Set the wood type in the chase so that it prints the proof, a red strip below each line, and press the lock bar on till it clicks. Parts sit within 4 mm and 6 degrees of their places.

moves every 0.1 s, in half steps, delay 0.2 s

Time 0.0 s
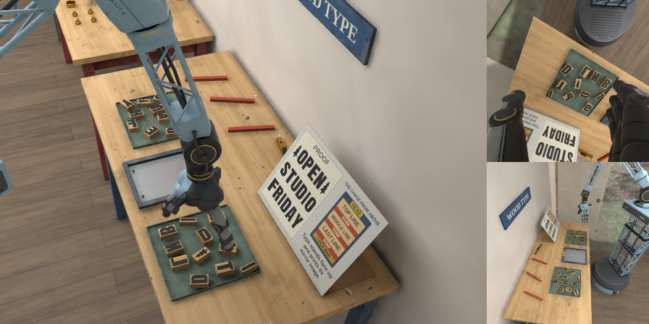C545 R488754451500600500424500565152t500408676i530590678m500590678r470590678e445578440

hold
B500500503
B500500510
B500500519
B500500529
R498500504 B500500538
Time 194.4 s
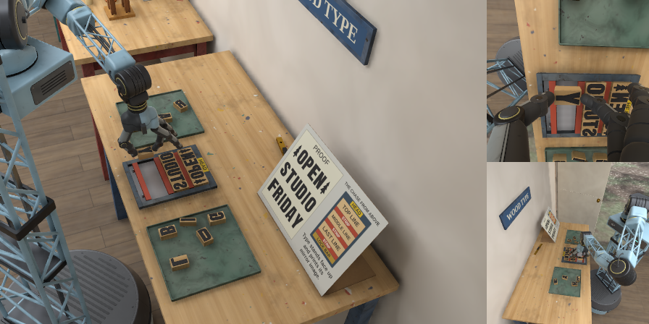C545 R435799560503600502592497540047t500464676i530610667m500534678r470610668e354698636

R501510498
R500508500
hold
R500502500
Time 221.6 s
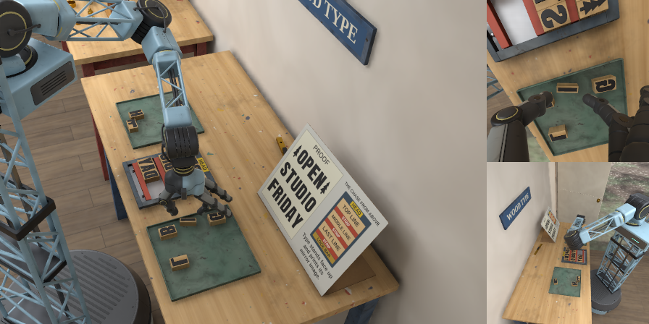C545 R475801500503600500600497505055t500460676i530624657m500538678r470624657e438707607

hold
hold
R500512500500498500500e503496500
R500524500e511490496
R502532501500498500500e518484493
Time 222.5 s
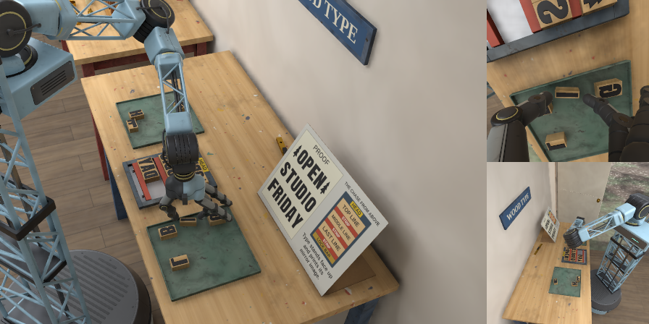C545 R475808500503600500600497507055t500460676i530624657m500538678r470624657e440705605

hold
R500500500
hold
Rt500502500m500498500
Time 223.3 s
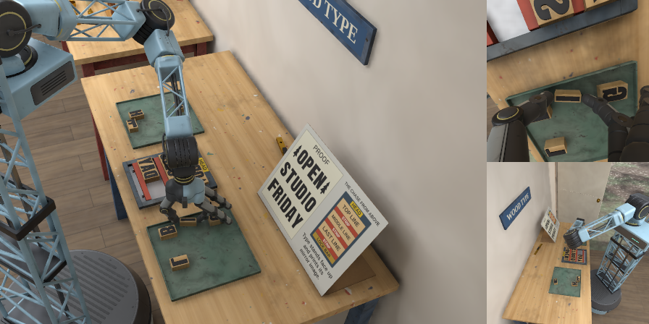C545 R475811501504600500600496507049t500463676i530624657m500535678r470624657e440706605

Rt500501500i500497503m500496499r500497503
Ri500494505r500495504
Ri500493506r500494505
hold
Ri500496503m500497499r500497503
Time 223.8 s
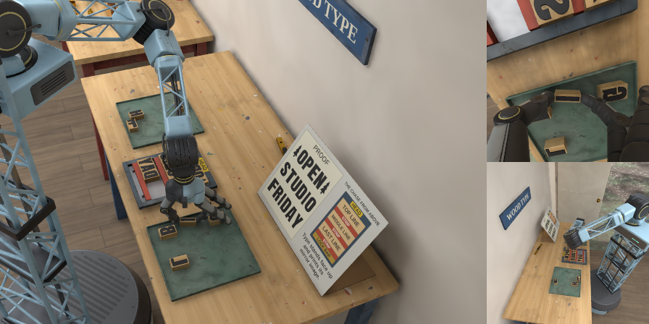C545 R475810501504600500600496507048t500463676i530620661m500534678r470620661e440706605

hold
Rt500502499m500496499r500497502
R500492500t500503499i500498502r500500499
R500482500i500497502m500495499r500501499
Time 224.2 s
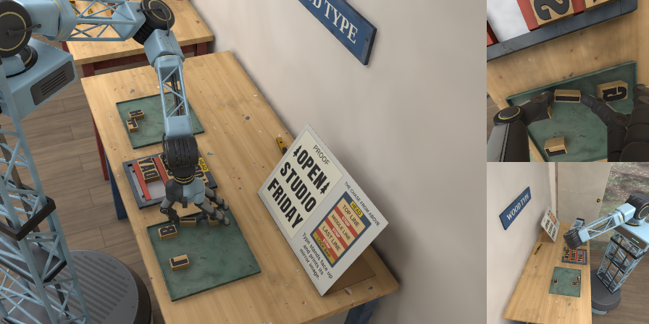C545 R475810501504600500600496507048t500463676i530616664m500534678r470618663e440706605

R500462500i500496503r500496502
R496448505500498500500i500498501r500494504
R482450524500494500500i500498501e479476529
R464464545499488502500e452484544
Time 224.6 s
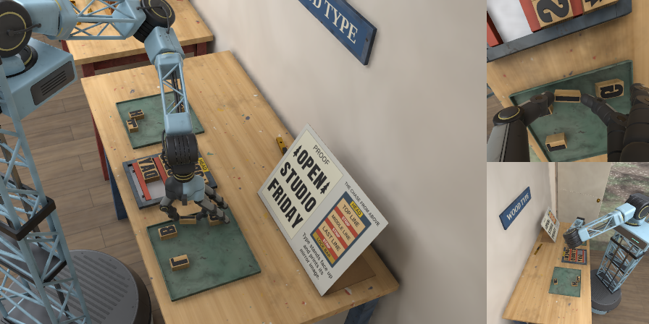C545 R475805501504600500600496507047t500463676i530613667m500534678r470615665e441701607

R448480566500484503500e433486557
R439492579502480501500e416486562
R436496582500480500500e405482564
R434496583499480502500e401478559
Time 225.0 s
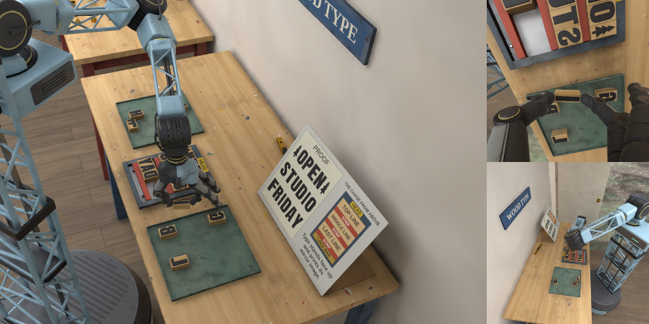C545 R467798512503600501599497517047t500463676i530611667m500534678r470611667e427698618

R434498583500480503500e398476557
R438498581502480501500e396476550
R445498571502482501500e406478540
R454500558500486503500
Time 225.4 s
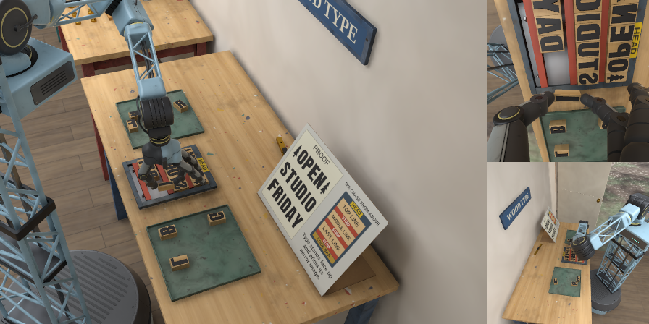C545 R452797529503600501595497532047t500463676i530611667m500534678r470611667e404693631

R472510534500490503500
R488518516
R496518505
R499514502
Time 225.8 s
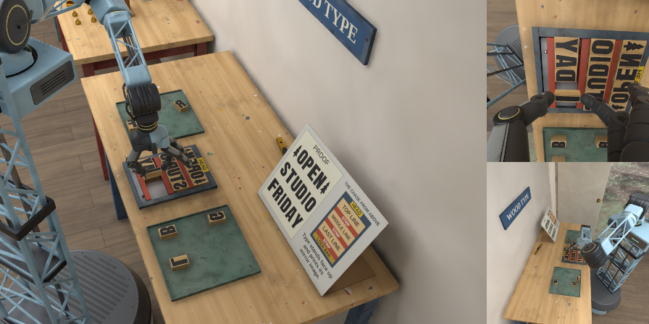C545 R444799540502600501591497541047t500463676i530611667m500534678r470611667e392691635

R500510500
R501506498
R501504498
hold
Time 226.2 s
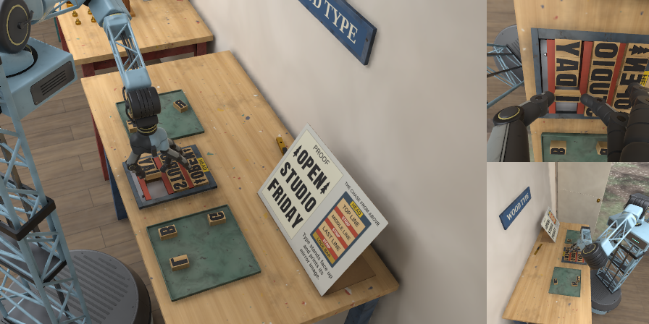C545 R444801540502600501591498540047t500463676i530611667m500534678r470611667e393692635

hold
R500500500
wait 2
R501510498501500498500
R500522497503500500500
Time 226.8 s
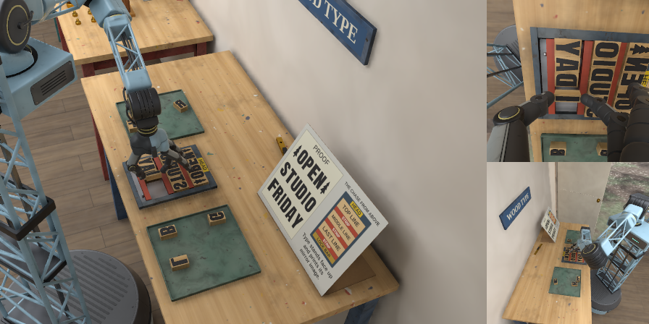C545 R444802540502600501591498540047t500463676i530611667m500534678r470611667e393692635

R500524497
R498520499
R496516502
R495510504
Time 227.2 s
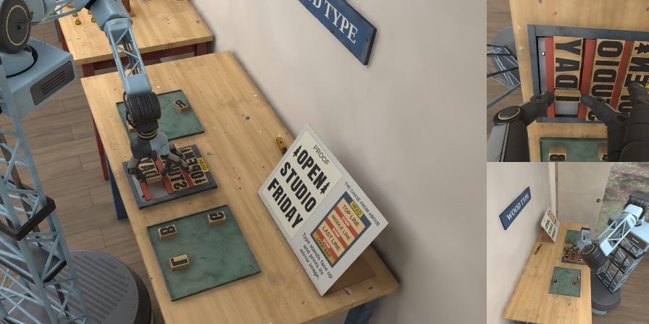C545 R444806540502600503591497540047t500463676i530611667m500534678r470611667e394695634

R498504503
hold
hold
R500502500t500502500m500498500
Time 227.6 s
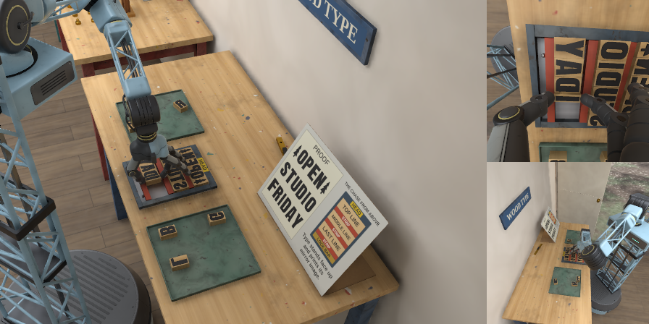C545 R443808540502600503591497540047t500463676i530611667m500534678r470611667e393696634

Rt500501500m500499500
R500502500t500499500m500501500e493508500
R500500500e493506500
R500482500t500498500m500501500
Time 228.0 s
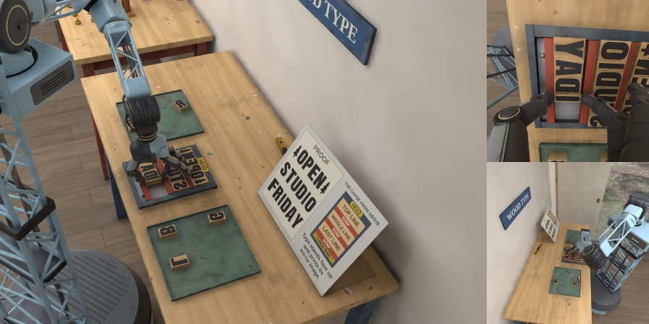C545 R443808540502600503591497540048t500463676i530611667m500535678r470611667e392696634

R502464507500496500500t500498500m500501500
R505460534500482500500t500497500i500505497m500503500r500505497
R507468565500466500500i500509493r500509494
R510482590500454500500i500510492r500510492e413482520
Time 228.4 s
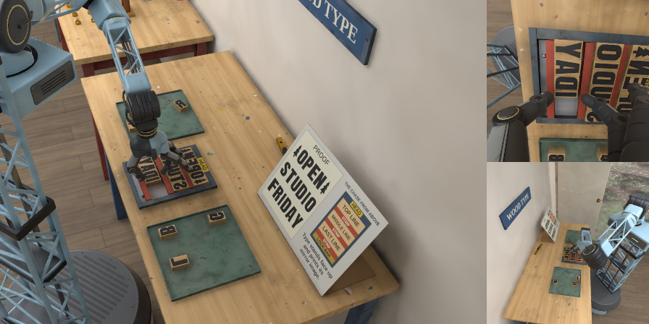C545 R444802543502600503589497546052t500461676i530612667m500536678r470612667e390692635

R514494602500446500500i500508493r500508494e404492516
R516496609500442500500i500506495m500501500e404494511
R515496611500440500500r500503497
R516498609501442498500r500501499
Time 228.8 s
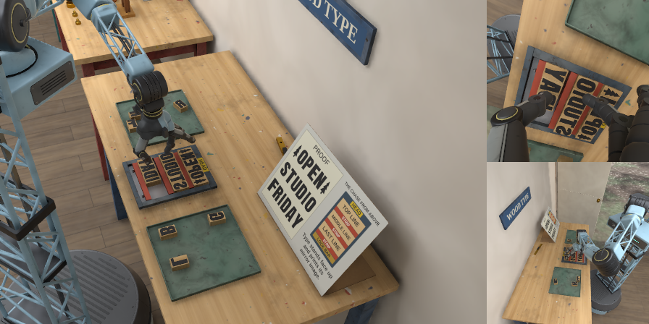C545 R446800568501600503561497579055t500460676i530623658m500538678r470624658e370689639

R516498609501442498500e434502498
R516498609501442498500r500501499e439510495
R513496610501442498500i500501500e450510493
R516496609501442498500e459508495
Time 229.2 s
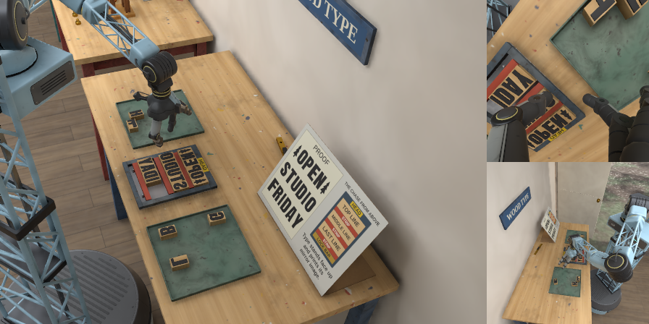C545 R449799588500600503526497597055t500460676i530624657m500538678r470624657e355690639

R516498609501442498500e469508495
R515498608502442501500e476512495
R513496610502442501500e482514494
R515496611503442500500e489514494
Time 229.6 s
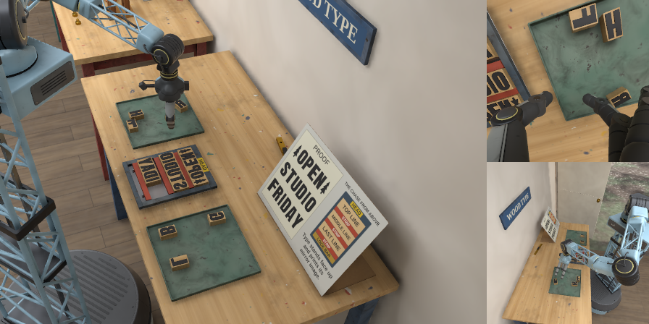C545 R452798612499600502482497598055t500460676i530625657m500538678r470624657e348692638

R515496608503444500500e495510496
R514498595503450500500e502512497
R513500580503458500500e505514496
R507510550501474498500e502512497
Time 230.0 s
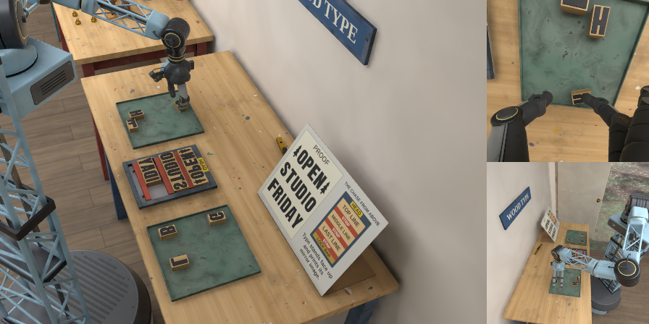C545 R455798637497600502440497580055t500460676i530625657m500538678r470624657e347695637

R503518522501488498500
R501518506e506498502
R502512501e511486506
R500506500e507476508
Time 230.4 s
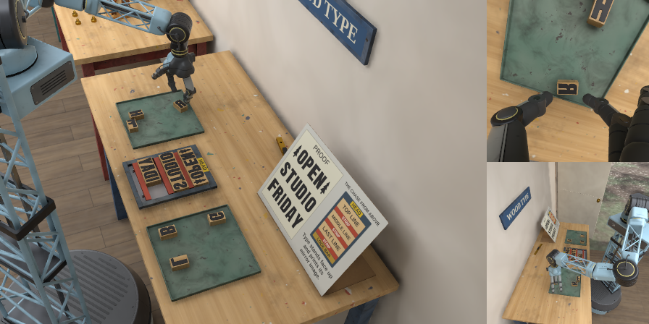C545 R456800642498600502433497574055t500460676i530625657m500538678r470624657e348696636

Re510476507
R500500500
hold
hold
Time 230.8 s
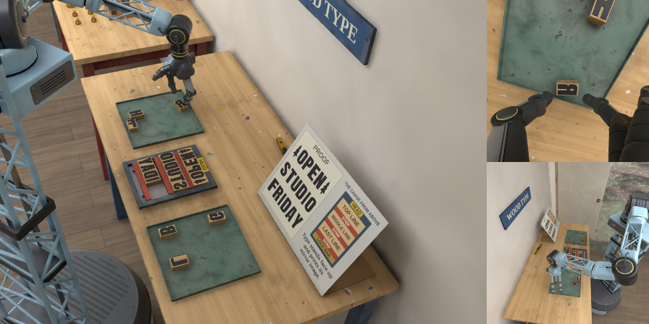C545 R456801642498600502433497574055t500460676i530625657m500538678r470624657e350692638

hold
hold
hold
R501500498
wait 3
R498512499
R498524499
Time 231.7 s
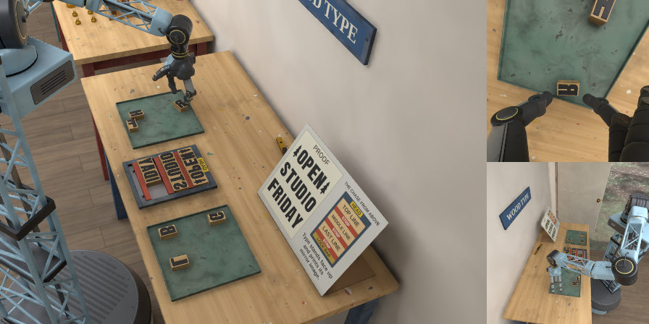C545 R456801642498600502433497575055t500460676i530625657m500538678r470624657e350692638

R498532499
R498532499
R498526499
R499520502
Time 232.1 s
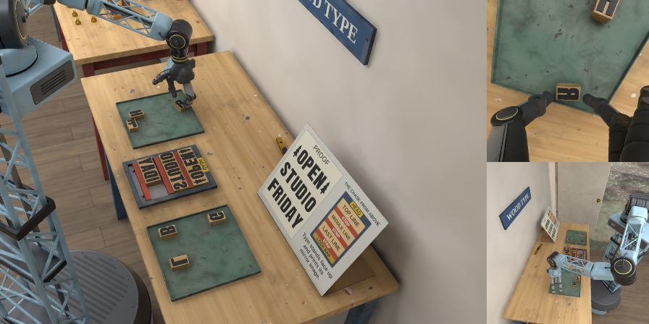C545 R456808641498600502433497575055t500460676i530625657m500538678r470624657e351695637

Re500512497
R500504500500498500500
hold
hold
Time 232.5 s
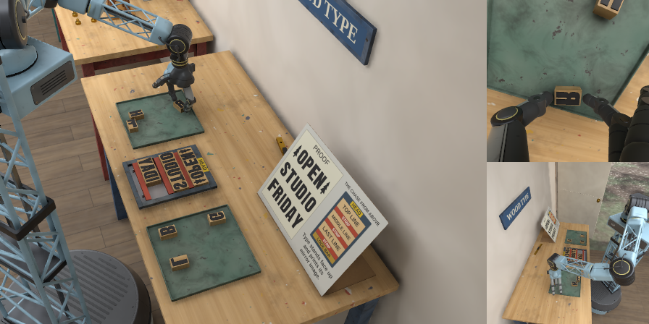C545 R456810642498600502433497574055t500460676i530625657m500538678r470624657e351697636

Rt500502500m500498500
Rt500505500m500495500
Rm500495500
Rt500505500m500495500
Rt500501500m500499500
Rt500501500i500497502m500497499r500497503
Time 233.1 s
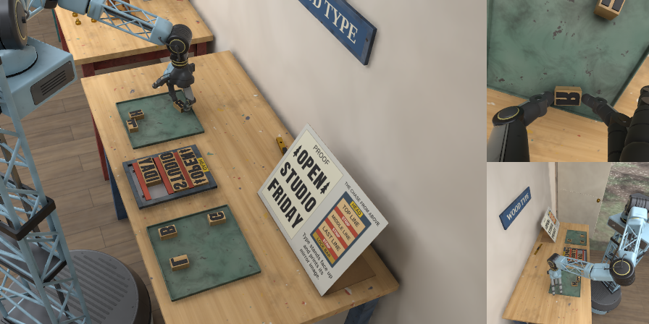C545 R456810642498600502433497574048t500463676i530625657m500535678r470624657e351697636

Ri500496504r500495504
Rt500502500i500494505m500495499r500494505
Ri500494505m500496499r500494505
hold
hold
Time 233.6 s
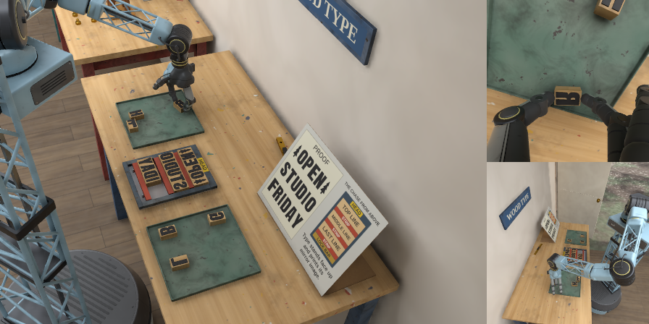C545 R456810642498600502433497574048t500463676i530619662m500534678r470619662e351697636

R500490500t500503499i500497502m500495499r500497502
R501478498i500496503r500496503
R500456497500502500500t500504499i500496503r500496503
R500442490500506500500i500496502r500497502e490468507
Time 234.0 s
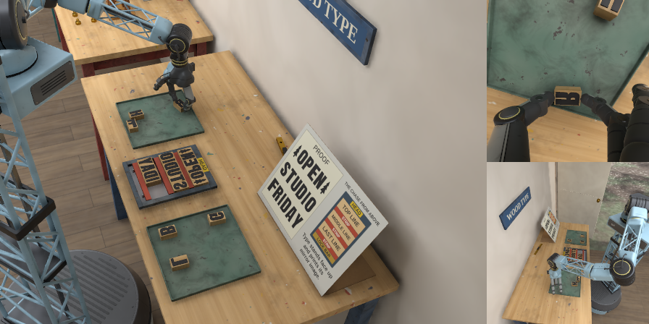C545 R456808642498600502433497574047t500463676i530615665m500534678r470615665e351696637

R497450460500520500500e488472506
R493472425500538500500e494478505
R491488401500550500500i500500501r500499501e501478506
R489494390499554502500e509484504
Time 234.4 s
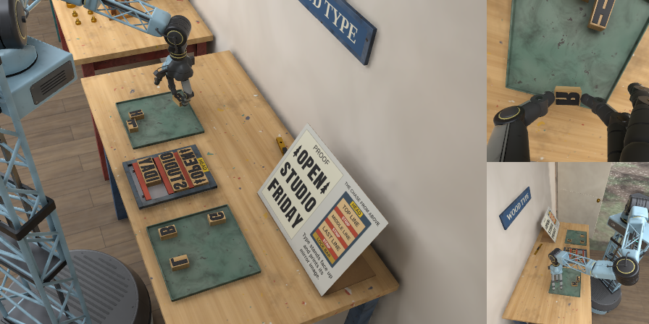C545 R455798630499600503449496586047t500463676i530611667m500534678r470612667e349689638

R489498384499556502500e516488505
R490498386499558502500e524490505
R490498386499558502500i500501499e531490505
R490498386499558502500e538490506
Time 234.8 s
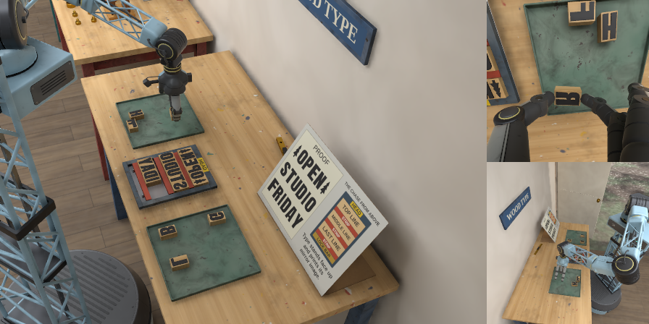C545 R453798609500600504484496599047t500463676i530611668m500534678r470611668e352686639

R489498384497558500500e548492503
R489498387497556500500i500499500e553494502
R489500387499556502500e560496502
R490500386499556502500e573500499
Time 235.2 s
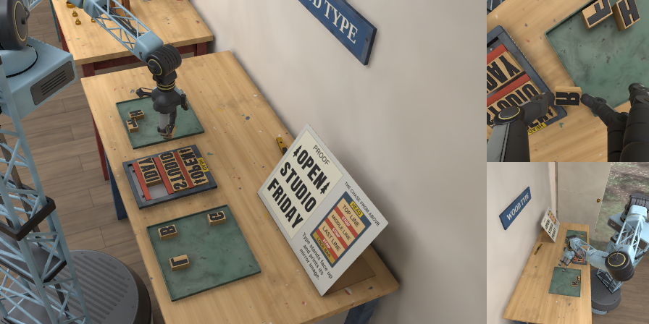C545 R451798584501600504527496596047t500463676i530612667m500534678r470611668e361684640

R490498386499556502500e581502495
R490498386499558502500e588504493
R490498386498558499500e596506484
R489498387500556500500e602510481
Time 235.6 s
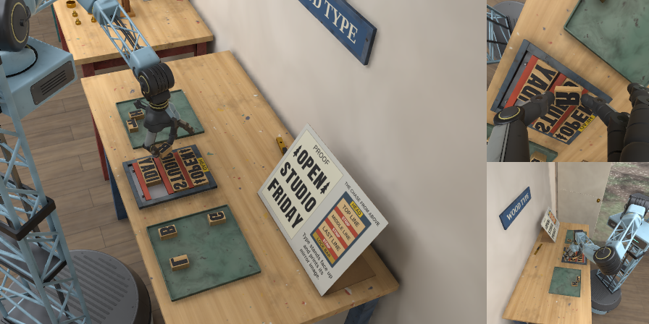C545 R448798556502600503569496572047t500463676i530611667m500534678r470611668e379685639

R491498398499550502500e598512476
R490500413499542502500e583514475
R495510444497528500500
R496518472497514500500
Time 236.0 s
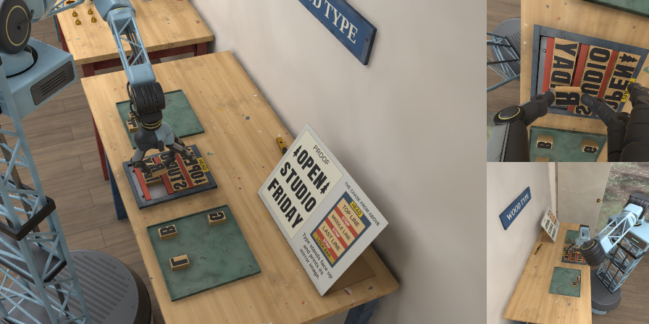C545 R447798536503600502590497544047t500463676i530611667m500534678r470611668e400688634

R499520492
R500514500500500500500
R502510501
R500506500
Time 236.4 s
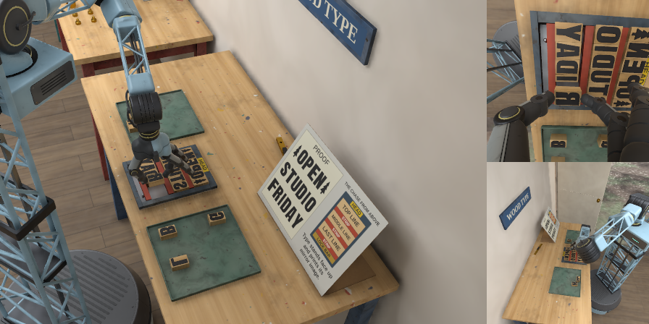C545 R446801534502600502591497540047t500463676i530611667m500534678r470611668e404690632

R500504500
R500502500
hold
hold
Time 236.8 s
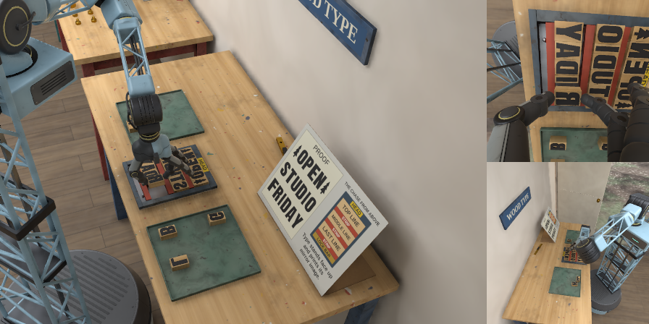C545 R446802534502600502591497541047t500463676i530611667m500534678r470611668e404691632

R502510497
R503520492502498501500
R502524494
R498520499
R494514508
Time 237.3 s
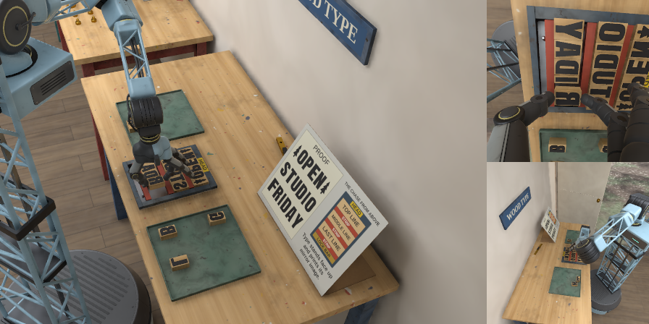C545 R447805533502600502591497541047t500463676i530611667m500534678r470611668e405694630

R492510511
R496506509
R499502504
hold
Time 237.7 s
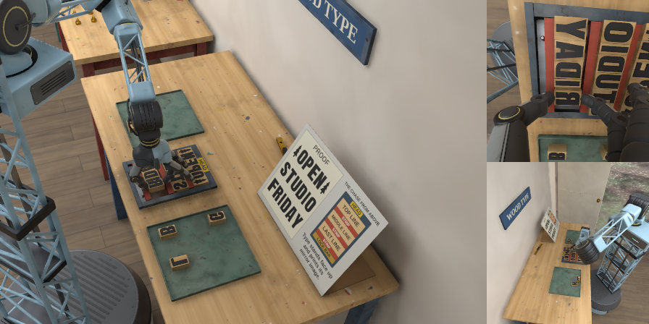C545 R446808535502600502591497541047t500463676i530611667m500534678r470611668e404694631

hold
Rt500502500m500498500
R500502500t500499500m500499500
Rm500501500
R499500502
